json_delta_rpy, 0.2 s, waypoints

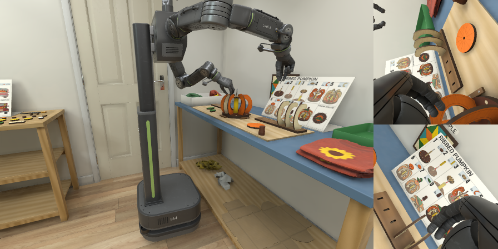R 489 -439 1062, 0 0 -100, 90 43 0, 24, tips 13 21 104, 20 57 105, 5 57 105, -9 33 56, -18 33 50. L 391 -143 970, 53 33 -78, -52 85 0, 16, tips 12 -25 104, 20 -53 105, 6 -54 105, -9 -34 55, -18 -33 50. Base. Camera -162 -1119 1088, 26 92 -28, 96 -28 -1

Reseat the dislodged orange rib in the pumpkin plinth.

{"right": {"position": {"x": -0.4, "y": -0.2, "z": 0.1}, "thumb": {"thumb_x": 0.1, "thumb_y": 0.4, "thumb_z": 0.7}, "middle": {"middle_x": 0.6, "middle_y": 0.4, "middle_z": -0.4}, "ring": {"ring_x": 0.0, "ring_y": 0.0, "ring_z": 0.1}, "little": {"little_x": 0.2, "little_y": 0.0, "little_z": 0.0}}, "left": {"position": {"x": 4.5, "y": 2.6, "z": -7.3}, "thumb": {"thumb_x": 0.1, "thumb_y": 0.2, "thumb_z": 0.0}, "index": {"index_x": 0.3, "index_y": 0.8, "index_z": 0.0}, "ring": {"ring_x": -0.1, "ring_y": 0.0, "ring_z": -0.8}, "little": {"little_x": 0.6, "little_y": -0.1, "little_z": -0.7}}, "base": {"forward": -0.1, "left": -0.1, "turn_left": 0.0}}
